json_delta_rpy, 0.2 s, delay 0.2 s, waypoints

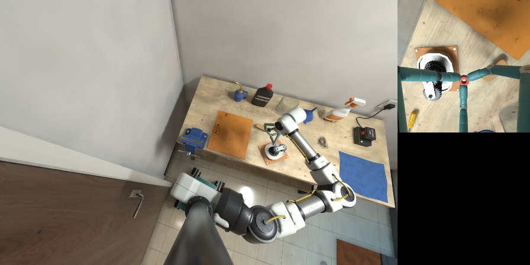R 551 -238 125, 0 0 -100, 98 22 0, 14, tips 0 -12 167, 12 7 167, -12 6 167. Base. Camera 27 18 1095, 32 17 -93, 46 -89 -1

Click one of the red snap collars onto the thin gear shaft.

{"arm": {"position": {"x": -9.5, "y": -70.9, "z": -0.9}, "rotation": {"roll": -0.2, "pitch": -0.1, "yaw": 1.5}, "grip": 0.00, "thumb": {"thumb_x": 0.0, "thumb_y": 3.4, "thumb_z": -2.1}, "index": {"index_x": -5.0, "index_y": -2.7, "index_z": -3.0}, "middle": {"middle_x": 5.2, "middle_y": -2.5, "middle_z": -2.8}}, "base": {"forward": 0.0, "left": 0.8, "turn_left": 0.0}}
